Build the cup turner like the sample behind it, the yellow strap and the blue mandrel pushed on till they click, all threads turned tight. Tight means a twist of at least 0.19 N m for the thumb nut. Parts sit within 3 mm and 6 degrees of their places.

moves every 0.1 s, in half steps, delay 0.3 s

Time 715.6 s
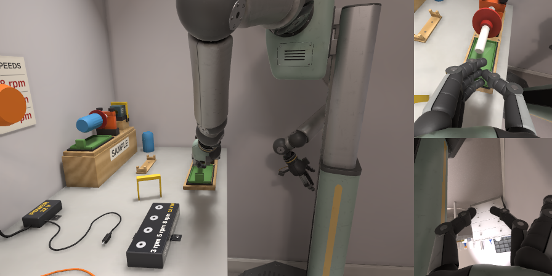C516 R622631514563578491530487595025t500478645i523602629m500521646r477601631e652530524 L498579457492564577600501510000t500506643i523498646m500492648r477498646e503477349

L501462504t500517503i500482503m500485502r500481503
L501438504t500536502i500467502m500473501r500468502
L501418504499502503500t500541500i500466500m500468500r500466500
L491410516497508510500t500531499i500474499m500474498r500474499
L480420533494514519500i500482498m500482497r500481498
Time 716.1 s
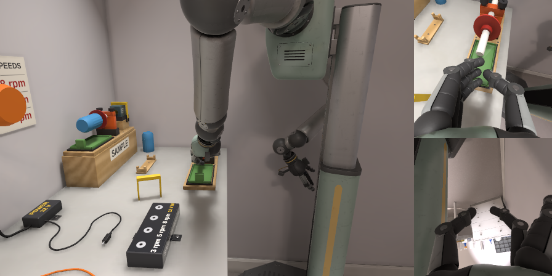C516 R621631513563578491530487595025t500478645i523602629m500521646r477601631e652530524 L498571457492564577600501510021t500519645i523483648m500480649r477483648e506473346

L466450553490520531500m500490498
L457480567487524539500t500503500
L451496576486528542500
L452500573486528543500m500500499
L452498573486528543500m500501500e423524567
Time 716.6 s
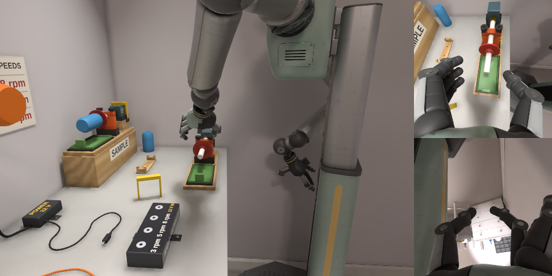C516 R622631513562578491530487594025t500478645i523602629m500521646r477601631e652530524 L491555467488567574597523495078t500549645i523454647m500453647r477454647e504471347

L456498570486528542500
L454498571484530542500
L454500572483530540500
L452498573482530539500
L454500571480530539500
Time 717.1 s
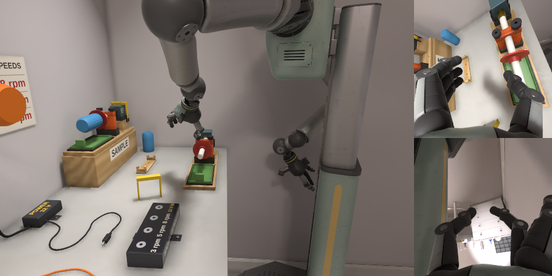C516 R621631513563578491530487595025t500478645i523602629m500521646r477601631e652530524 L477555486481570568576555465078t500549645i523453646m500453647r477453646e485478365

L454498571480530539500t500499500e449494592
L456498572480530539500e453488592
L456498570480530537500e461488591
L457498569479530536500e468486593
L454498571477532536500e472480596
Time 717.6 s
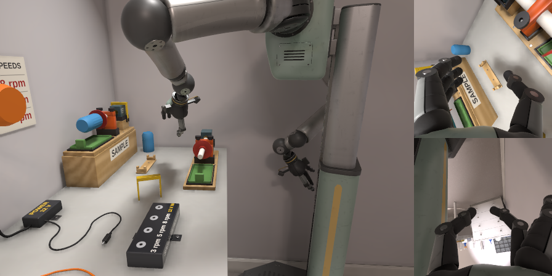C516 R621631514563578491530487595025t500478645i523602629m500521646r477601631e652530525 L464555506473573562539567437078t500549645i523453646m500453647r477453646e470478388

L454500571476532534500e478480596
L456498570476530534500e485478597
L456498570476530534500e491478595
L456498570476532532500e497478595
L456498570475532531500e504480597
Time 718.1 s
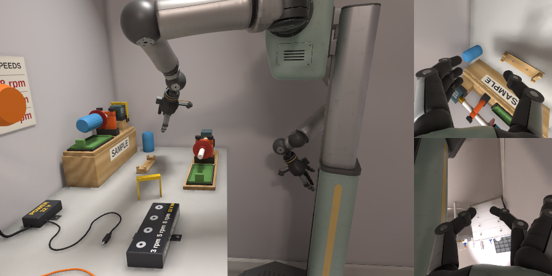C516 R621631514563578491530487595025t500478645i523602629m500521646r477601631e652530524 L450555525466576555495557418078t500549645i523453646m500453647r477453646e463473414

L455500568473532531500e508478595
L454500571473534531500e516476601
L454500571473534529500
L455502568473532529500
L459522562474530527500
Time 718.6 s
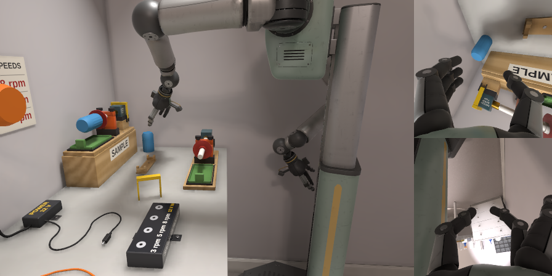C516 R621631514563577491530487595025t500478645i523602629m500521646r477601631e652529524 L437555544459578548456529415078t500549645i523453646m500453647r477453646e465467440

L464544554477526524500
L478568532487516516500
L492580512496506506500
L499570496
L502546493
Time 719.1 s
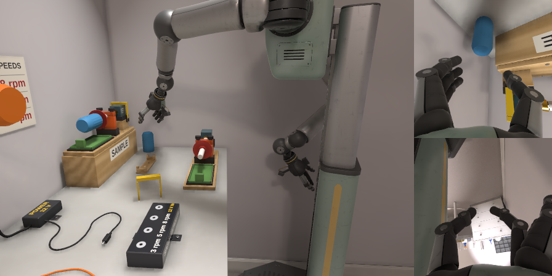C516 R621631514562578491530487595025t500478645i523602629m500521646r477601631e652529524 L427564560453578542432499426078t500549645i523453646m500453647r477453646e475472464

L502522495
hold
hold
hold
hold
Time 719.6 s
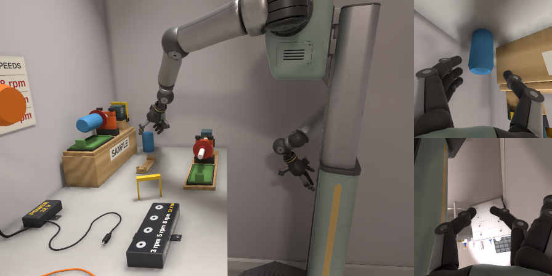C516 R621631514562578491530487595025t500478645i523602629m500521646r477601631e652529524 L427575560453578542432499427078t500549645i523453646m500453647r477453646e478480467

hold
L502496493e498492501
hold
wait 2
L501504502501500502500
L498510507
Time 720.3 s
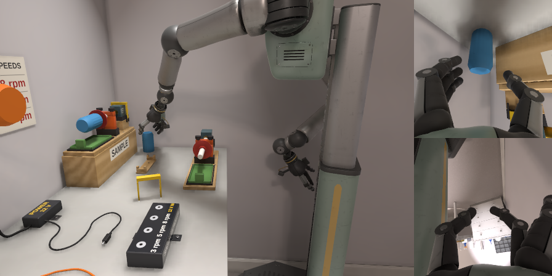C516 R621631514562578491530487595025t500478645i523602629m500521646r477601631e652530524 L427575559453578542432499426078t500549645i523453646m500453647r477453646e477479466

L497514510503500501500
L495514510
L497514510
L498516505
L496516506
L497518503e517534506
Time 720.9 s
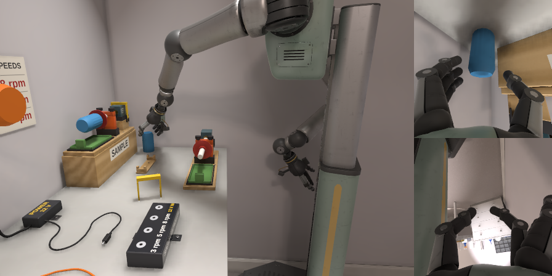C516 R621631514563578491530487595025t500478645i523602629m500521646r477601631e652530524 L425578562453577543432499426078t500549645i523453646m500453647r477453646e481483470

L496518501e517530506
L496520500
L496516506
L496514501
L500506500
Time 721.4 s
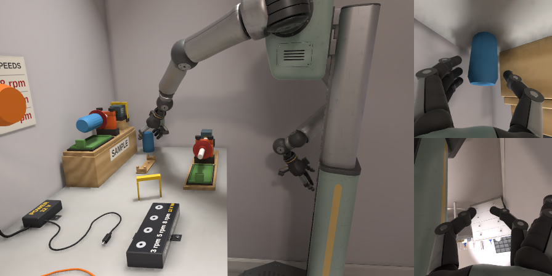C516 R621631514562578491530487595025t500478645i523602629m500521646r477601631e652530524 L424584564453577543432499426078t500549645i523453646m500453647r477453646e486490473

hold
L501498497
hold
hold
hold
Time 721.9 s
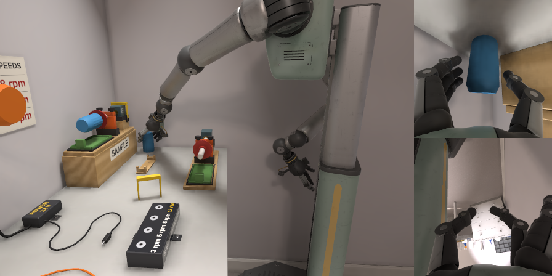C516 R621631514563578491530487595025t500478645i523602629m500521646r477601631e652530524 L423586564452577543432499426078t500549645i523453646m500453647r477453646e489493475

hold
hold
L503496497
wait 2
L501498497
hold
Lt500497500i500504500m500503500r500504500
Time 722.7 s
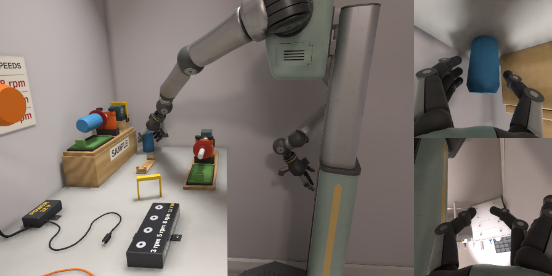C516 R621631514562578491530487595025t500478645i523602629m500521646r477601631e652530524 L423586564452577543432499426078t500549645i523453646m500453647r477453646e488493475

Lt500495500i500505500m500505500r500505500
Li500505500r500505500
Li500505500m500505500r500505500
Lt500496500i500505500m500505500r500505500
Lt500495500i500505500m500505500r500505500
Lt500495500i500505500m500505500r500505500
Lt500495500i500505500m500505500r500505500
Lt500495500i500505500m500505500r500505500
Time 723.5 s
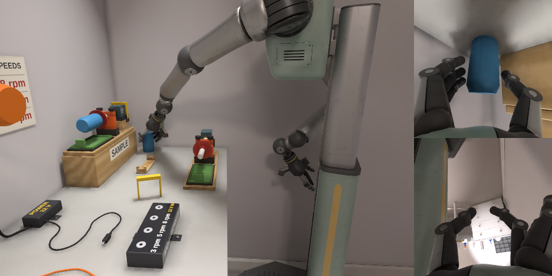C516 R621631514562578491530487595025t500478645i523602629m500521646r477601631e652530524 L423586564452577543432499426065t500543645i523461646m500460647r477460646e489493475

Lt500495500i500505500m500505500r500505500
Lt500495500i500505500m500505500r500505500
Lt500501500i500505500m500500499r500505500
L501486497t500501500i500505500r500505500
L501466497i500501500r500505500
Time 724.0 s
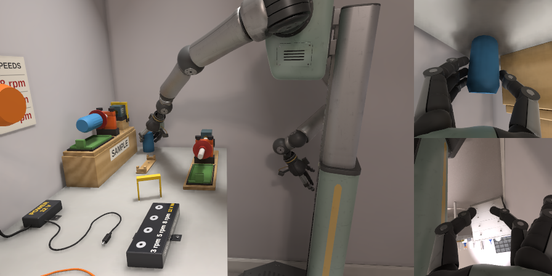C516 R621631514563578491530487595025t500478645i523602629m500521646r477601631e652530524 L423586564452577543432499426054t500537645i523468647m500466647r477467646e489493475

L501438497i500499500r500505500
L500408496m500500501r500505500
L500386496t500484497i500508498m500507499r500507498
L500378496500502500500t500467490i500518496m500516497r500514496
L505380492502500499500t500456482i500523493m500523494r500521493
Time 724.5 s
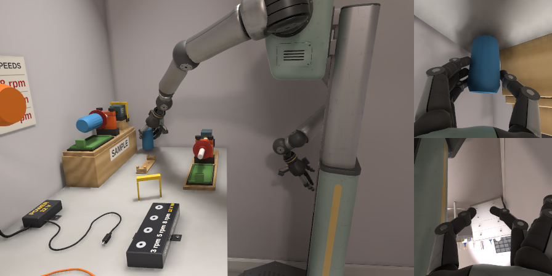C516 R621631514563578491530487595025t500478645i523602629m500521646r477601631e652530524 L424578564452577543432499426055t500539645i523470647m500466646r477473647e481483470

L510384481504494494500t500459483m500524494r500521493
L524410455510486486500t500459482i500522493m500526493r500524492e462442437
L539446421518476474500e452470400
L552478398526468467500e453498373
L555494390527466464500e463516366
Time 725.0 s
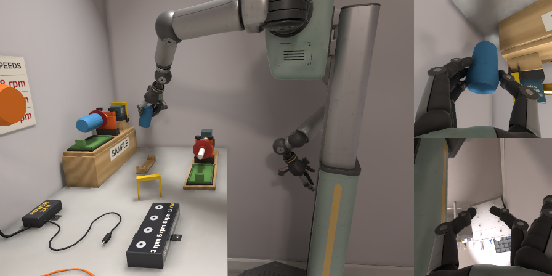C516 R621631514563578491530487595025t500478645i523602629m500521646r477601631e652530524 L425547562453577544434503425050t500534644i523474646m500466646r477474646e471464458

L557502389527466462500e477524368
L560506390527466462500e489528367
L560506392527466462500e501532365
L560506392527468462500e514532365
L560508392525468465500e524526369
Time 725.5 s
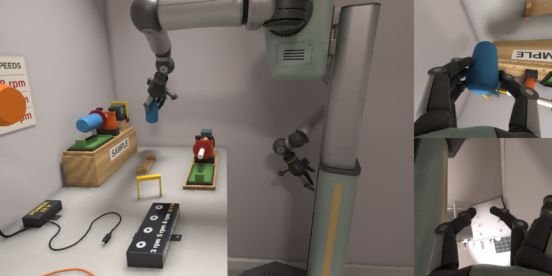C516 R621631514563578491530487595025t500478645i523602629m500521646r477601631e652530524 L441543532465579551468541414050t500534644i523474646m500466646r477474646e462467423

L561506394525468465500
L563506393525466463500
L561506394525468463500
L564506395527468464500
L564506397527468464500
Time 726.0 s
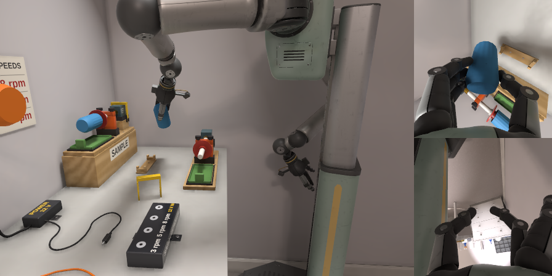C516 R621631514562578491530487594025t500478645i523602629m500521646r477601631e653530525 L455544507473576559507563423050t500534644i523474646m500467646r477474646e470474386

L564506397525468465500
L564506397525468465500
L563506400525468465500
L565506399527466464500
L564508404526468467500
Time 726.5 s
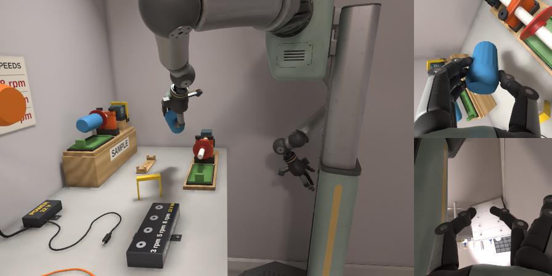C516 R621631513563578491530487594025t500478645i523602629m500521646r477601631e652530525 L472546478477568569550570448050t500534644i523474646m500467646r477474646e496473353

L563510404526468467500e604440453
L551524424523474470500
L536550453516480479500
L522570483508488488500
L508576504
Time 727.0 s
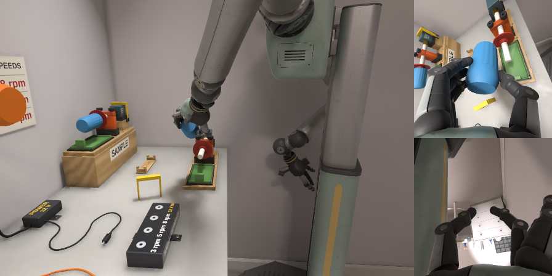C516 R622631513562578491530487594025t500478645i523602629m500521646r477601631e652530524 L490550450474557578583555487050t500534644i523474646m500466646r477474646e523459337

L501574515
L503572518499500498500
L504566516
L503554514
L503536509
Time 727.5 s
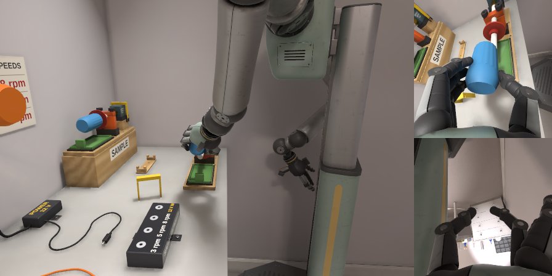C516 R621631513563578491530487594025t500478645i523602629m500521646r477601631e652530524 L493567449473555579586551494050t500534644i523474646m500466646r477474646e511471343

L502516506
hold
hold
hold
hold
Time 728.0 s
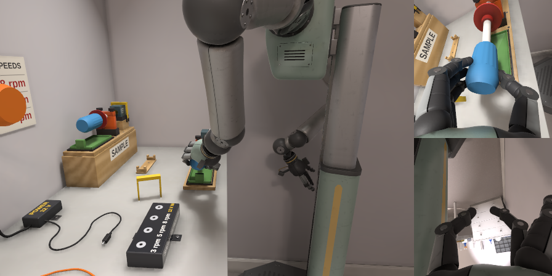C516 R621631513563578491530487595025t500478645i523602629m500521646r477601631e652530524 L493578451474555579586550494050t500534644i523474646m500466646r477474646e505479347

hold
L500498504
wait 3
L501502502506502500500
L501504502513504501500
L500506500515506501500
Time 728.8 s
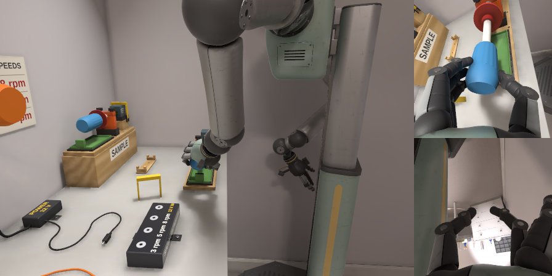C516 R621631513563578491530487594025t500478645i523602629m500521646r477601631e652530524 L493578451474555579586550494050t500534644i523474646m500466646r477474646e505479347

L500504500515506501500
L500504500515506501500
L503506501517506500500
L500506500517506500500
L500504500515506501500
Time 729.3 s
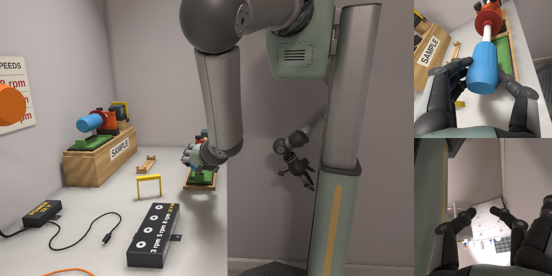C516 R621631513562578491530487594025t500478645i523602629m500521646r477601631e652530524 L493579452478543588586551496050t500534644i523474646m500466646r477474646e504482349

L500504500515506501500
L501506502515506501500
L501504508513504500500
L501502515510504498500
L503500518
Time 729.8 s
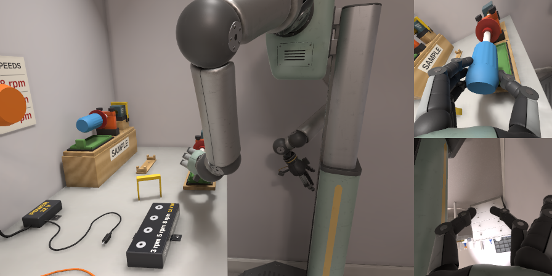C516 R621631513563578491530487594025t500478645i523602629m500521646r477601631e652530524 L493581452483529594585552499050t500534644i523474646m500466646r477474646e502488352

L503498518
L502498512
hold
hold
hold
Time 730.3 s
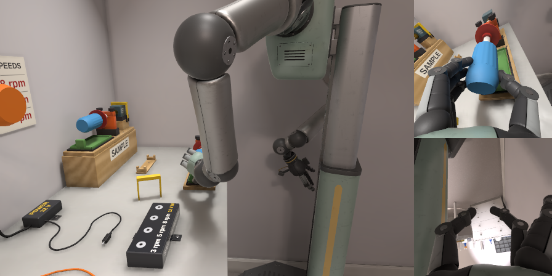C516 R621631513563578491530487595025t500478645i523602629m500521646r477601631e652530524 L493581455485526595586551499050t500534644i523474646m500466646r477474646e501492355

hold
L504498518
L505498537
L506498551
L507498559e481524528
L507498553
L505498543
